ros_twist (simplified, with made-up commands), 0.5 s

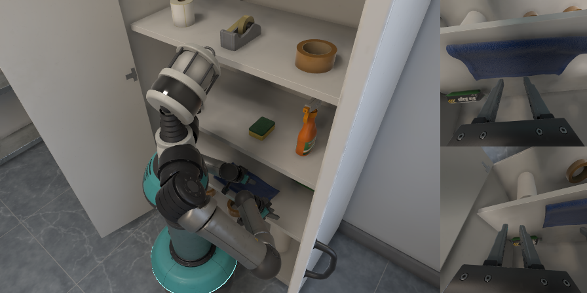R 335 30 96, 56 22 -80, -36 93 0, 25. L 270 242 70, 43 44 -79, -70 71 1, 44. Camera 94 -660 1170, 4 72 -70, 99 -10 -4

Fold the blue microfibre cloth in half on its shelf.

right_twist: {linear: {x: -0.030, y: -0.171, z: 0.017}, angular: {x: -0.01, y: 0.16, z: -0.63}}
right_gripper: {position: 0.025}
left_twist: {linear: {x: 0.089, y: -0.129, z: -0.018}, angular: {x: 0.01, y: 0.08, z: -0.10}}
left_gripper: {position: 0.044}
